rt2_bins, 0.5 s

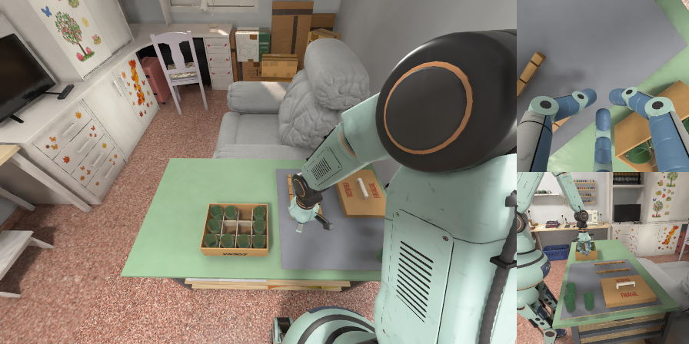R 357 79 920, 4 -6 -100, -26 96 -7, 18, tips 0 -17 147, 14 8 146, -14 9 147. Base. Camera 45 214 1567, 64 4 -77, 6 -100 0

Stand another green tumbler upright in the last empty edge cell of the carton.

0 102 35 128 134 131 122 223 128 128 128 128 128 128 128 128 128 128 128 128
